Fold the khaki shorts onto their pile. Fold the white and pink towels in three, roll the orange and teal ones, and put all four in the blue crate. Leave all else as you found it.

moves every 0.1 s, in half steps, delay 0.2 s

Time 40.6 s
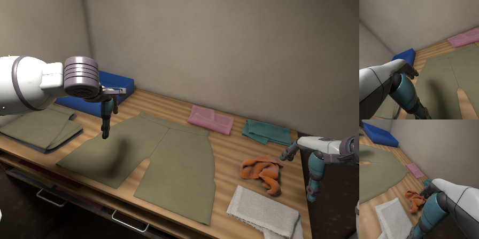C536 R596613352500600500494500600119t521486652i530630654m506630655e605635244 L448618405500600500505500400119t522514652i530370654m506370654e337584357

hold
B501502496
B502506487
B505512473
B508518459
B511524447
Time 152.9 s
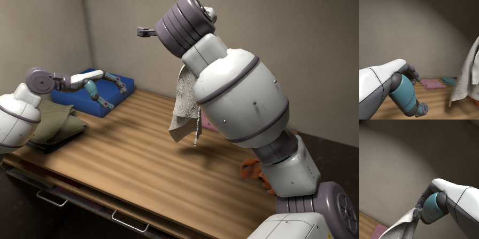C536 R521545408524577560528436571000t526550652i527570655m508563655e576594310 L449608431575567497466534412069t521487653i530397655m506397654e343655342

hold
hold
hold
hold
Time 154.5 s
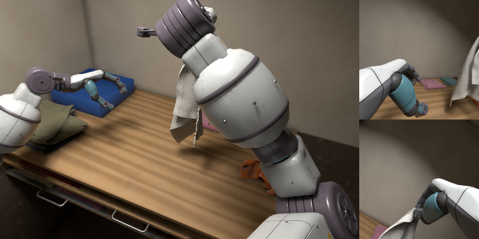C536 R521545408524577560528436571000t526550652i527570655m508563655e576594310 L449608431575567497466534412069t521487653i530397655m506397654e343655342

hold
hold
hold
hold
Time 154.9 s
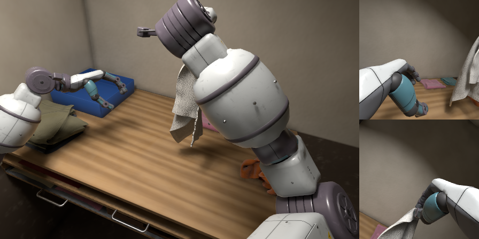C536 R521545408524577560528436571000t526550652i527570655m508563655e576594310 L449608431575567497466534412069t521487653i530397655m506397654e343655342

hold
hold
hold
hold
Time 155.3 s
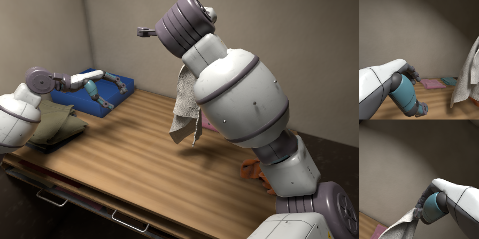C536 R521545408524577560528436571000t526550652i527570655m508563655e576594310 L449608431575567497466534412069t521487653i530397655m506397654e343655342

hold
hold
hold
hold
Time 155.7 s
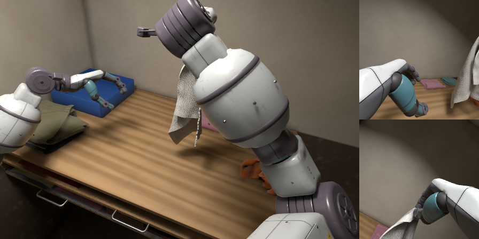C536 R521545408524577560528436571000t526550652i527570655m508563655e576594310 L449608431575567497466534412069t521487653i530397655m506397654e343655342

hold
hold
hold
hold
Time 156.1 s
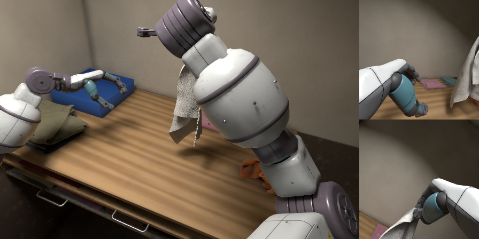C536 R521545408524577560528436571000t526550652i527570655m508563655e576594310 L449608431575567497466534412069t521487653i530397655m506397654e343655342

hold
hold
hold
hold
